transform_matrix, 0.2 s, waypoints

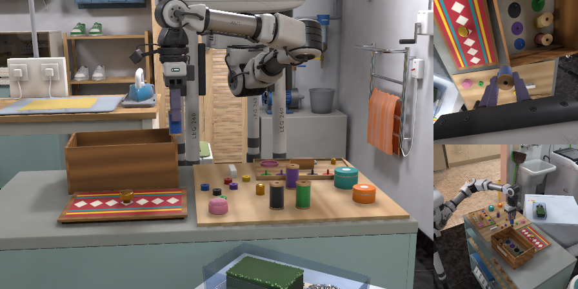R 650 -309 180, 0 0 -100, -99 12 0, 29. Base. Camera 1835 -526 390, -94 25 -23, 26 97 -2
matrix: -0.123 -0.992 -0.001 0.650 -0.992 0.123 0.000 -0.309 0.000 0.001 -1.000 0.180; gripper: 0.029
base: 0.000 0.000 0.000

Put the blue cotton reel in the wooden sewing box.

matrix: -0.124 -0.992 -0.006 0.603 -0.992 0.124 0.000 -0.331 0.001 0.006 -1.000 0.178; gripper: 0.000
